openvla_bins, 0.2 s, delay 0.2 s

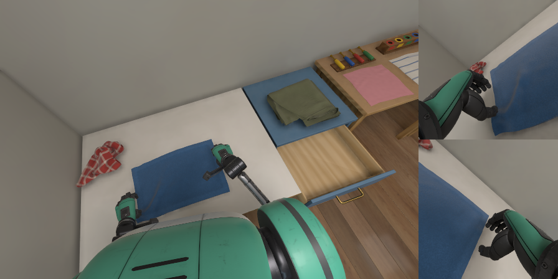R 41 92 910, 2 39 92, -39 -85 37, 47, tips 15 16 124, 21 78 125, 4 78 126, -13 78 122, -27 80 110. L -310 281 856, -4 23 97, 39 90 -20, 47, tips 15 -16 124, 21 -78 125, 4 -78 125, -13 -78 122, -27 -80 110. Base. Camera 1714, -9 -51 -86

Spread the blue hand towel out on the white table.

121 113 139 124 132 131 125 128 128 128 128 128 128 128 128 128 128 128 128 128 128 128 132 133 132 113 128 110 126 128 128 128 128 128 128 128 128 128 128 128 128 128 128 128 128 128 128
